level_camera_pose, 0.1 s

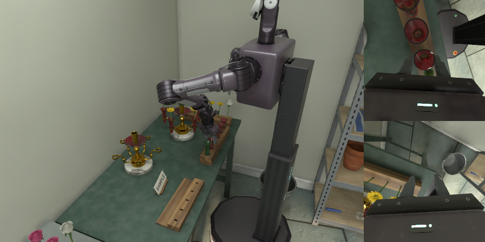R 348 793 1732, 0 100 0, 100 0 8, 44. L 147 870 1255, 18 97 18, 71 0 -71, 46. Base. Camera 984, -1 51 86, 100 3 0
R587698683500600500600500508044 L537717564518597518571500429046 B500500500

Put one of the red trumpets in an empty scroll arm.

L537716564518597518571500429043
